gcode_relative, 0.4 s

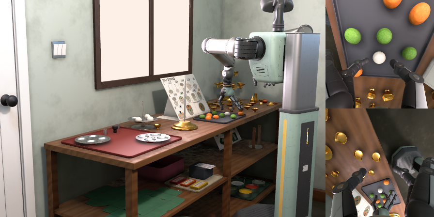R 486 -387 200, 0 0 -100, -100 0 0, 64, tips 0 -42 145, 23 99 132, 0 40 147, -23 99 132. L 503 -77 56, 0 0 -100, 94 34 0, 48, tips 0 33 145, 23 -102 129, 0 -32 146, -23 -101 131. Base. Camera -1433 1884 532, 79 -58 -17, -59 -81 0

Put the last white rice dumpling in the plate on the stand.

T1 G91 G1 X0.0 Y0.3 Z0.2 A0.0 B0.0 C0.0 S65.1
T2 G91 G1 X-0.3 Y-1.9 Z-1.9 A0.0 B0.0 C-0.4 S47.9
